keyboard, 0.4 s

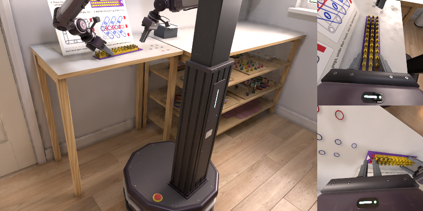R -64 361 1318, -42 91 -3, -37 -20 -91, 14. L -234 396 1182, 52 68 52, 71 1 -71, 50. Base. Camera 1216, 3 51 86, 100 -7 0

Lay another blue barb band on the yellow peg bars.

R> d41 f6 w11 i2 q13 j16 x5
